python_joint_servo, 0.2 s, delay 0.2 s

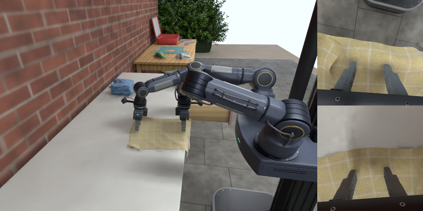R joints 1 85 46 35 -71 72 23, 698 -57 828, 14 2 -99, 13 -99 0, 48. L joints -9 74 40 84 -67 65 -95, 446 -92 827, 0 0 -100, -13 99 0, 48. Torso joints 530. Base. Camera 379 878 1457, 18 -87 -46, -98 -19 -3
right.servo_j([0.012, 1.492, 0.806, 0.610, -1.247, 1.261, 0.410])
right.gripper.move(0.048)
left.servo_j([-0.162, 1.296, 0.700, 1.470, -1.175, 1.129, -1.659])
left.gripper.move(0.048)
torso.move(0.530)
base.move(0.000, 0.000, 0.000)

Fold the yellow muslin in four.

right.servo_j([0.011, 1.502, 0.802, 0.604, -1.247, 1.253, 0.408])
left.servo_j([-0.161, 1.303, 0.693, 1.469, -1.181, 1.120, -1.657])
